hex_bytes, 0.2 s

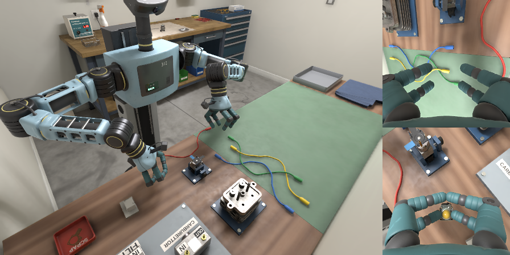R -86 555 426, 50 87 3, 7 0 -100, 0, tips 19 -6 109, 19 7 109, -19 16 109, -19 -16 109. L 132 497 609, 14 92 -38, -62 38 68, 43, tips 19 30 114, 19 -30 114, -19 -30 114, -19 30 114. Base. Camera 1460, 1 63 78, 100 -2 0

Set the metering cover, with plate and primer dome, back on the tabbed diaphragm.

9A177B7CD8F180866FFFF8007F380080080D80580080080080080080078D8147CC8458148019BE800800800800800800800800800800800800800800800
